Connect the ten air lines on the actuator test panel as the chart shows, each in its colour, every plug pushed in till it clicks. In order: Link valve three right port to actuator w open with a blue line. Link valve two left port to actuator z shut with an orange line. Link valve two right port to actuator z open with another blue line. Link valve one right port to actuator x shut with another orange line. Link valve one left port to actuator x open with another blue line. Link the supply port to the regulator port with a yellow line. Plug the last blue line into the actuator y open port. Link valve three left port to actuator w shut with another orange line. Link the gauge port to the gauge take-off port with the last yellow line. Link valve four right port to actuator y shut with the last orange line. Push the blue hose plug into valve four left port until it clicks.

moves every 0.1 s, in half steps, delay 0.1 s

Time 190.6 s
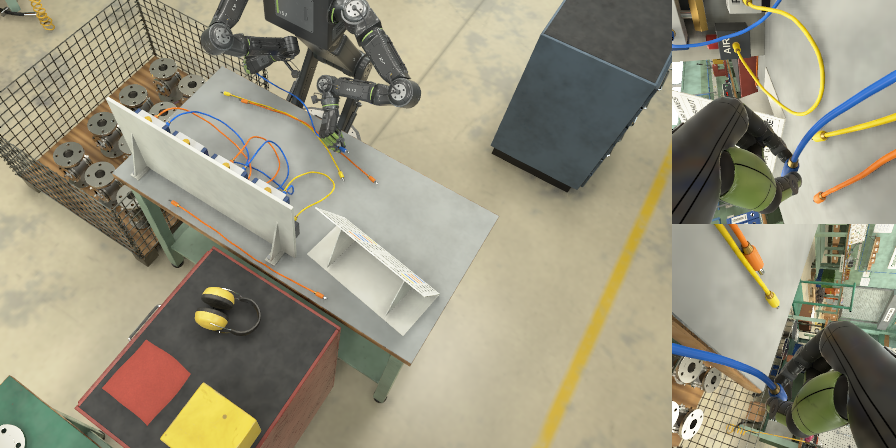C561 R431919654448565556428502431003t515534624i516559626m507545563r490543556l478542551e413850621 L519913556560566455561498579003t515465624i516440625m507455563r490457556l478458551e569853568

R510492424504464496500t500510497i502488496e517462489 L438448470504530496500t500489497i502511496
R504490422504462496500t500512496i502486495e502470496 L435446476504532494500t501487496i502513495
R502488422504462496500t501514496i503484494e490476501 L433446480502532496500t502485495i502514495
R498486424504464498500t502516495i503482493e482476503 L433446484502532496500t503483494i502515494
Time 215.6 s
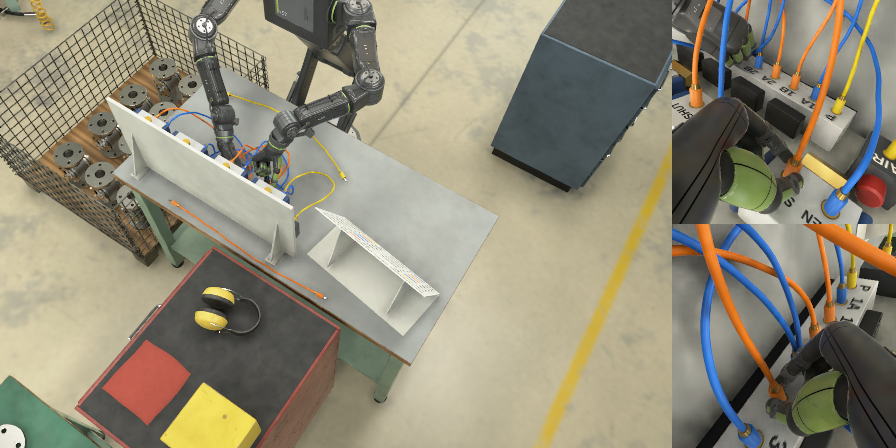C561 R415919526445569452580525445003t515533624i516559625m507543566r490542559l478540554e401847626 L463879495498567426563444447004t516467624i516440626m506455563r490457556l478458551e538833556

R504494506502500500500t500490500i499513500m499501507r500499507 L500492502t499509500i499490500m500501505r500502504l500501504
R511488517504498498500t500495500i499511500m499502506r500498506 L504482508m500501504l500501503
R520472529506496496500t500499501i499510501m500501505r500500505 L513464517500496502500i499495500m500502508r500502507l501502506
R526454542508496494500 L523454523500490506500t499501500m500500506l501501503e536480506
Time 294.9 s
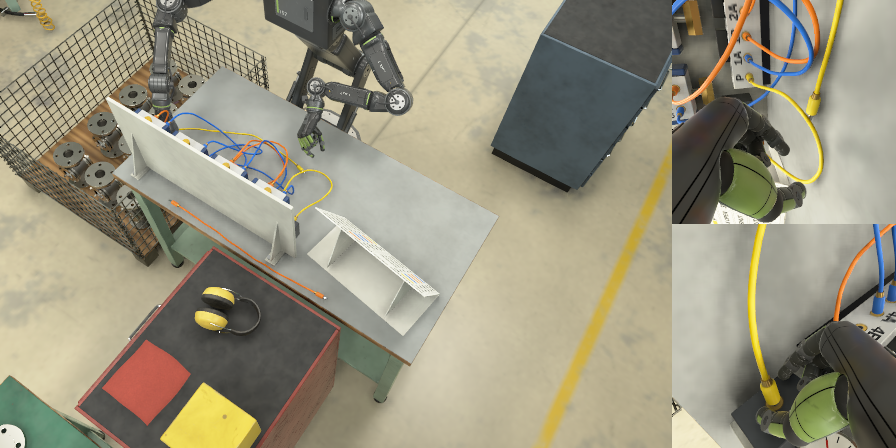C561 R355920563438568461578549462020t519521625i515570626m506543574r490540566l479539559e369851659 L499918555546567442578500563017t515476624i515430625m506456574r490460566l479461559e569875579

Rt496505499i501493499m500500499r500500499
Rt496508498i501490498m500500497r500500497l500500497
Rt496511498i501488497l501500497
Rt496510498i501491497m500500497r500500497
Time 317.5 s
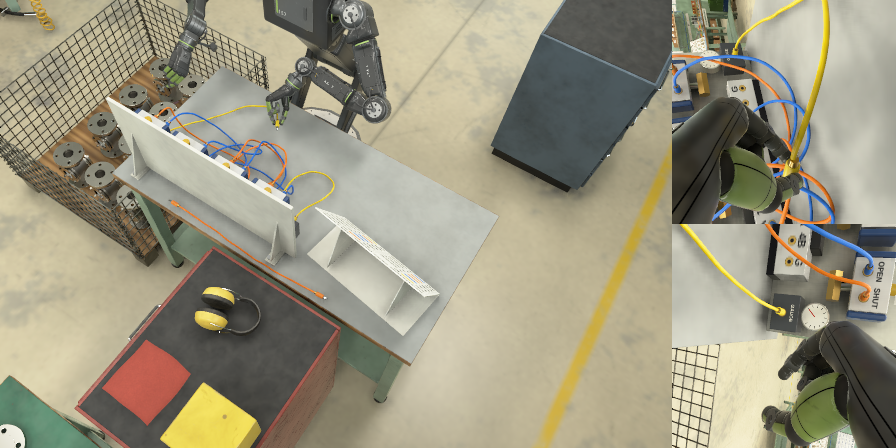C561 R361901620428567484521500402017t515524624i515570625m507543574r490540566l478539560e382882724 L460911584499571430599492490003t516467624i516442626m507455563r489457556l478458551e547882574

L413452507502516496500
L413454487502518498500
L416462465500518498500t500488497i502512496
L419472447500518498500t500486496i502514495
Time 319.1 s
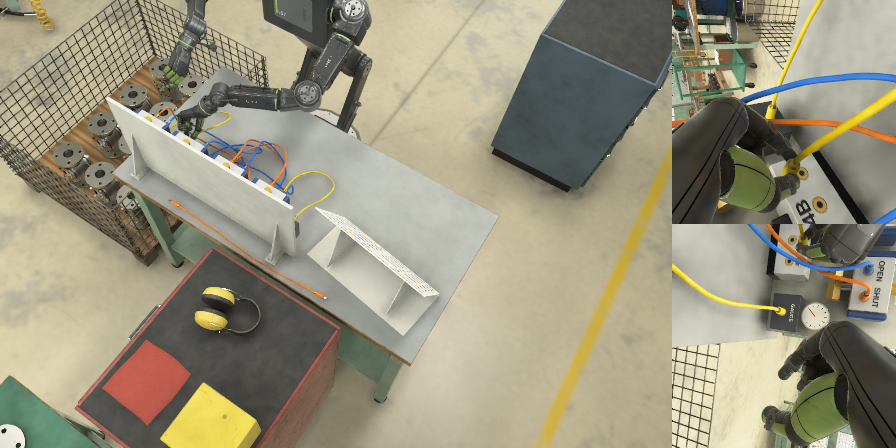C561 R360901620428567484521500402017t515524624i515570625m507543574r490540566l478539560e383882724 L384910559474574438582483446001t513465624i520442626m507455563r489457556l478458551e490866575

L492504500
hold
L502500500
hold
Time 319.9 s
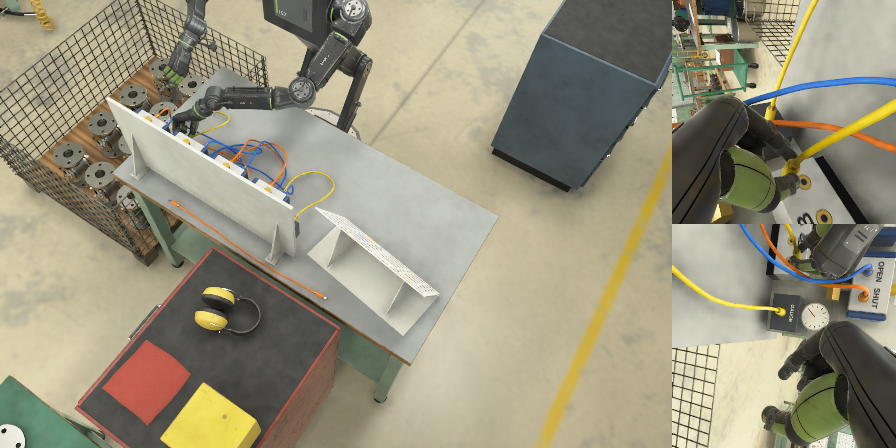C561 R361901620428567484521500402017t515524624i515570625m507543574r490540566l478539560e383882724 L380913558474573436583484447001t513465624i520442626m507455563r489457556l478458551e486866578

L498530494490476505500e485504515
L498526496492478506500e483506517
L500518498494484504500e485506515
L502508498496492502500t504482494i499519492e491504510
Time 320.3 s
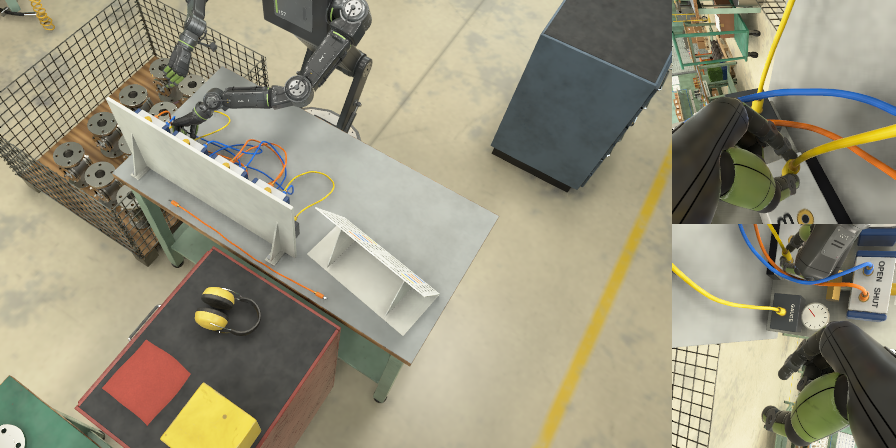C561 R360901620428567484521500402017t515524624i515570625m507543574r490540566l478539560e383882724 L380919557482568429591484462001t512465624i520443626m507455563r489457556l478458551e484867580

Lt504484495i499517493e496500504
L502498500t505482494i501519492
Lt504487496i502513495
Lt504490497i500510496
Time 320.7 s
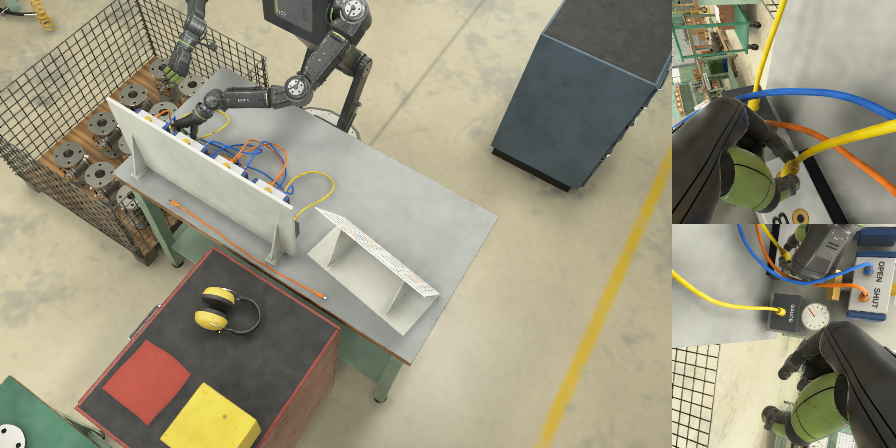C561 R361901620428567484521500402017t515524624i515570625m507543574r490540566l478539560e383882724 L380920556483567428592484464002t512466624i519443626m507455563r489457556l478458551e483867581

hold
Li501510497
hold
hold
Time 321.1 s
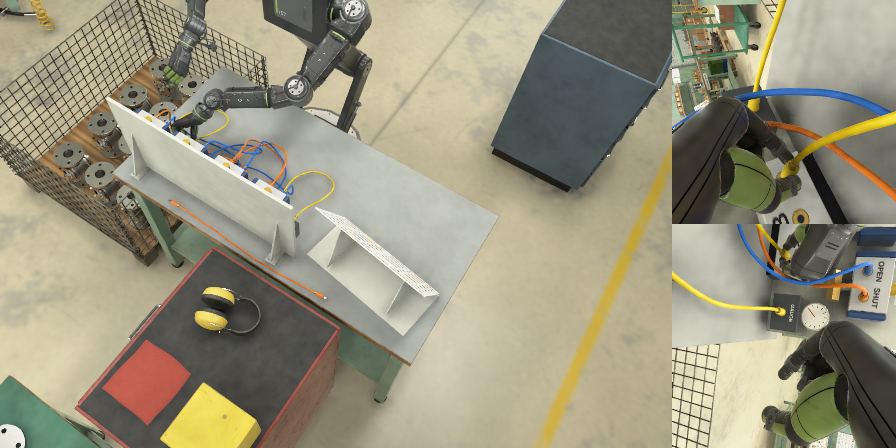C561 R361901620428567484521500402017t515524624i515570625m507543574r490540566l478539560e383882724 L380920556483567428592484463003t513467624i516442626m507455563r489457556l478458551e483867581

L504498500502504498500
L504498498504510496500
L500498494504510496500
L496498492
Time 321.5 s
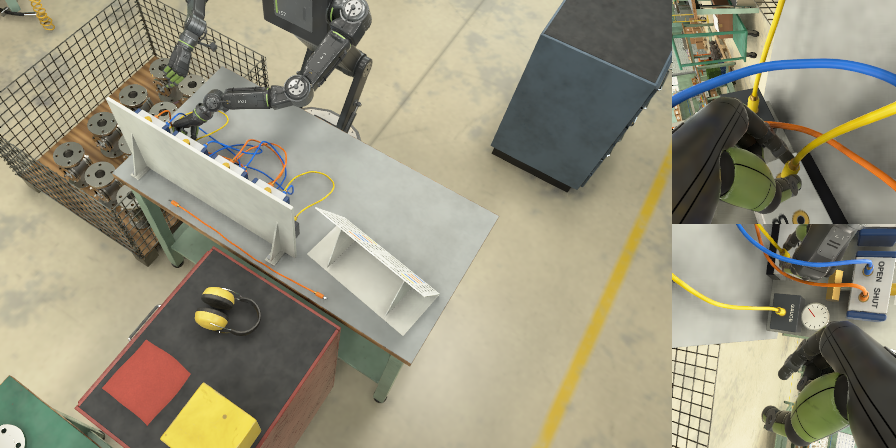C561 R361901620428567484521500402017t515524624i515570625m507543574r490540566l478539560e383882724 L380920556481569430590484459003t514467624i516442626m507455563r489457556l478458551e484867580

L496498492
L497496490
L497496490
L496498492500500500500
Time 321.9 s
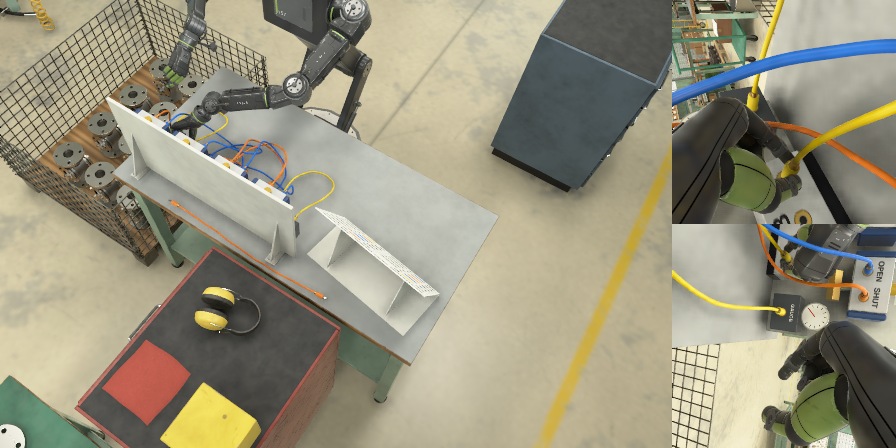C561 R361901620428567484521500402017t515524624i515570625m507543574r490540566l478539560e383882724 L378920554480570431589483458003t514467624i516442626m507455563r489457556l478458551e482865581

hold
hold
Lt502487497i502513496
Lt502485496i502515495
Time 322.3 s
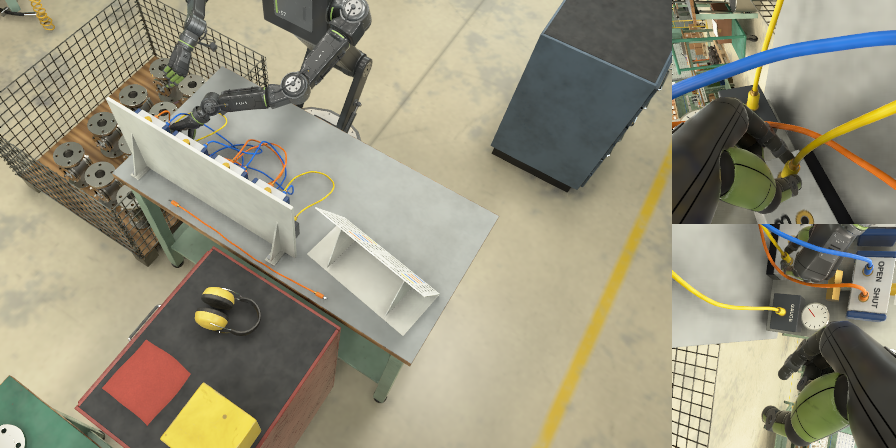C561 R361901620428567484521500402017t515524624i515570625m507543574r490540566l478539560e383882724 L378920554480570431589483458003t514467624i516442626m507455563r489457556l478458551e481865581

Lt503480493i503519492
L502498496t504471488i504527487
L500498494t505467485i505531484
L498496492i505531484
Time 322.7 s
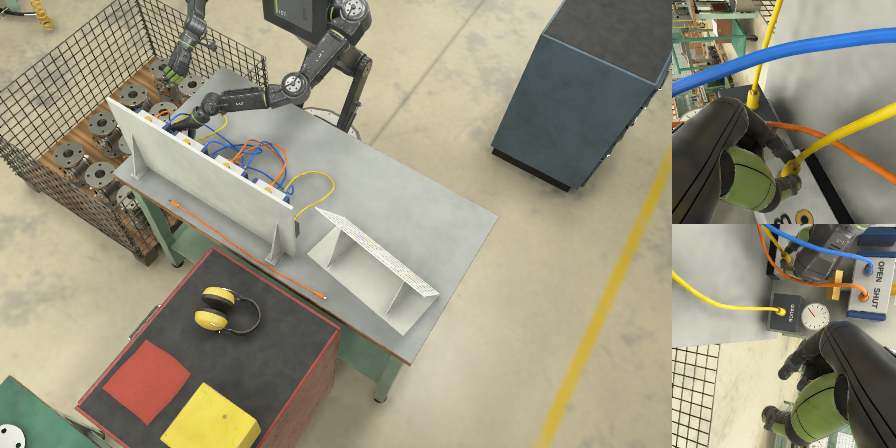C561 R361901620428567484521500402017t515524624i515570625m507543574r490540566l478539560e383882724 L378920553480570431589483458002t513466625i517443626m507455563r489457556l478458551e481865581

L497496488
L493498484
L493498482
L491496477
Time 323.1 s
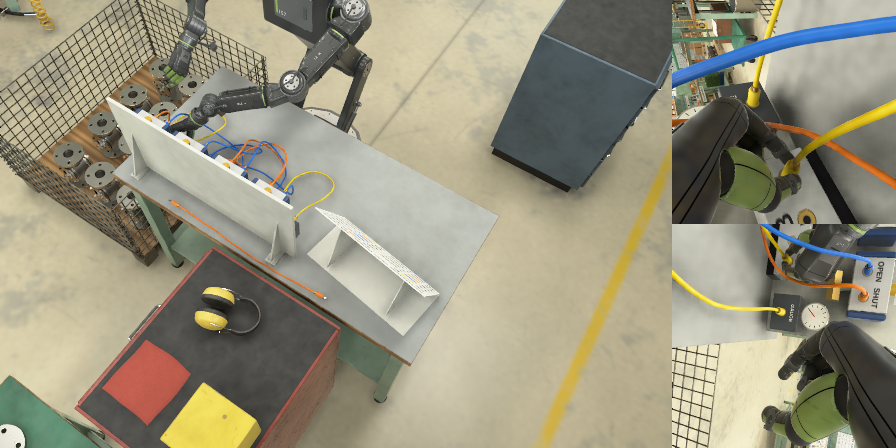C561 R361901620428567484521500402017t515524624i515570625m507543574r490540566l478539560e383882724 L376920552480570431589483457002t514467625i516444626m507455563r489457556l478458551e479864583

L491498475
L495498480
hold
hold
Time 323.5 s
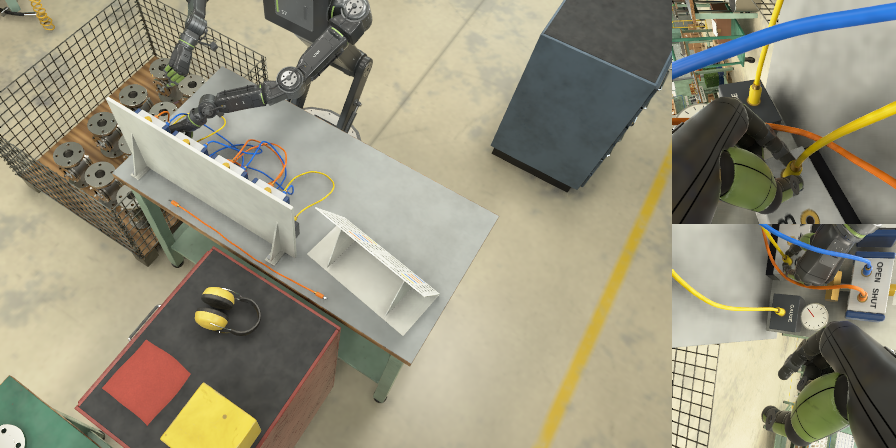C561 R361900621427567484521500402017t515524624i515570625m507543574r490540566l478539560e383882724 L375920551480570432589483457003t515468625i517445625m507455563r489457556l478458551e477863585

L501498486t503466486i505528486
L505498490t503468487i505526487
L508500496t502469488i504525488
L510500501t502470488
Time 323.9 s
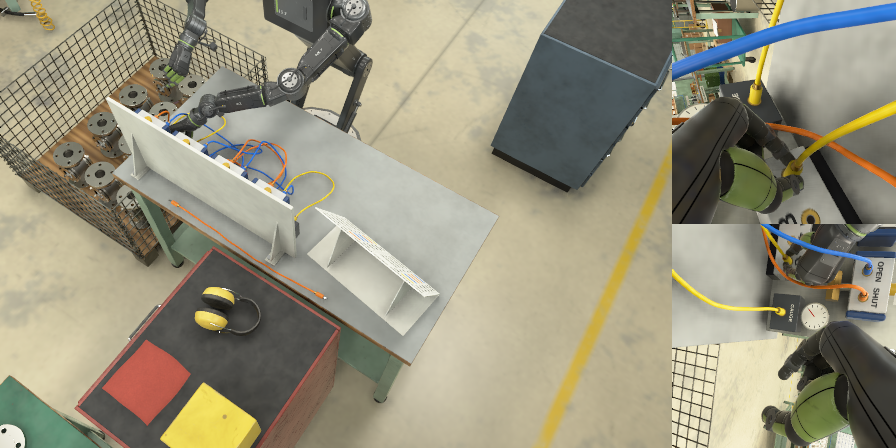C561 R361901620428567484521500402017t515524624i515570625m507543574r490540566l478539560e383882724 L375920551480570431589484457003t516468625i517445625m507455563r489457556l478458551e478863584

Lt503471489i504525488
L506498500
Lt503473490i503525489
hold
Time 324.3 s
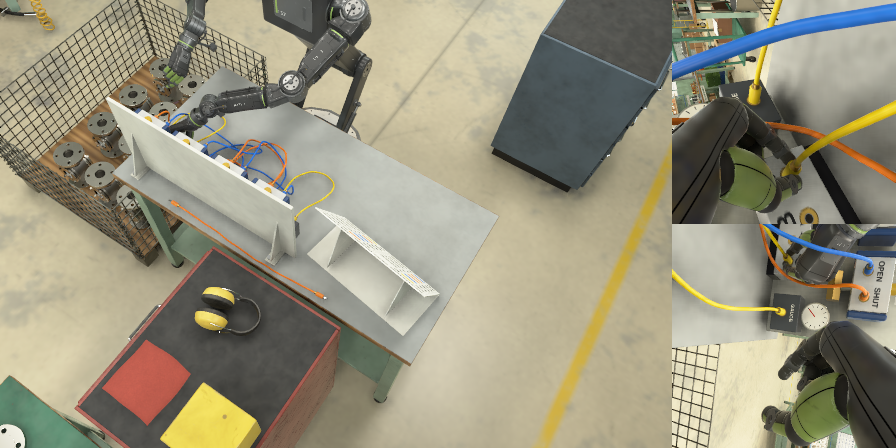C561 R360901620428567484521500402017t515524624i515570625m507543574r490540566l478539560e382882724 L376920551480570431589484457003t514467625i517444626m507455563r489457556l478458551e479864583

Lt503477492i503521491r500499499
L504498498t502486496i501514495m500500499l500500499
L502498496i502513495
L500498494t502491497i501507497m500500502r500501502l500501501
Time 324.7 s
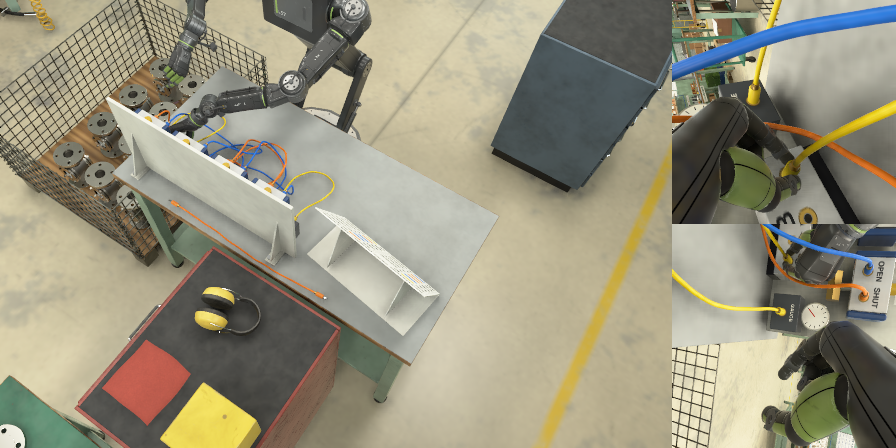C561 R361901620428567484521500402017t515524624i515570625m507543574r490540566l478539560e383882724 L376920551480570431589483457003t513467625i516443626m507455562r490457555l478458551e479864583

L500498492t502501499i500496499m500501504r500501504l501501503
L500498494500500500500t501508499i499489499m500501508r500502507l501502506
L502494498500502500500t501509500i499488500
L511482515502508498500i499489500
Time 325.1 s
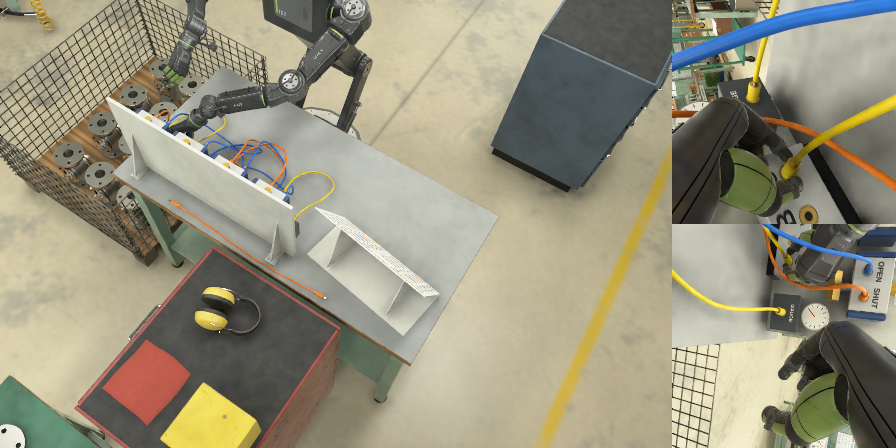C561 R361901620428567484521500402017t515524624i515570625m507543574r490540566l478539560e383882724 L376920550480570431589483457010t515471624i516436625m507456568r490459561l478460555e478864583

L522468529504512498500t500503500i499493500m499500502r500500502l500500502
L544454539506514496500m499500502r500500502
L566446540506512496500i500501500m500500502r500500502l500500502e565484442
L584446533504504500500i500503500m500500502r500500502e579486440
